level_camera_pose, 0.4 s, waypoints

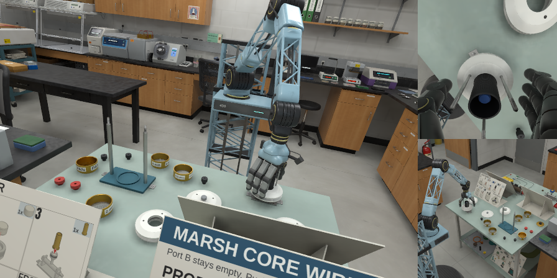R 287 535 802, 0 100 -1, -73 -1 -69, 136, tips 0 -80 176, 30 77 179, 0 79 178, -30 77 178. Base. Camera 619, 5 43 90, 99 -11 0
R572634450500600499427499431136t500500500i500500500m500500500r500500500 B500500500

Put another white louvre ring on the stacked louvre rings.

R575625440500600491412496452141t500497500i500504500m500502500r500504500
